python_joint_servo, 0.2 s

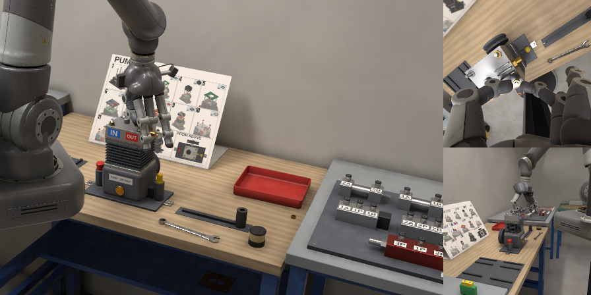R joints -33 2 -4 131 -6 49 96, 392 210 1004, 4 11 -99, 9 -99 -11, 12, tips 0 -20 158, 30 103 173, 0 16 160, -30 102 173. Torso joints 748. Base. Camera -184 -1186 1596, 47 79 -39, 88 -47 9
arm.servo_j([-0.572, 0.032, -0.062, 2.291, -0.105, 0.848, 1.683])
arm.gripper.move(0.012)
arm.move_thumb(0.000, -0.020, 0.158)
arm.move_index(0.030, 0.103, 0.173)
arm.move_middle(0.000, 0.016, 0.160)
arm.move_ring(-0.030, 0.102, 0.173)
torso.move(0.748)
base.move(0.000, 0.000, 0.000)

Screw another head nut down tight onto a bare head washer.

arm.servo_j([-0.555, 0.029, -0.048, 2.295, -0.097, 0.839, 1.273])
arm.move_thumb(0.000, -0.019, 0.158)
arm.move_index(0.030, 0.117, 0.163)
arm.move_ring(-0.030, 0.120, 0.161)
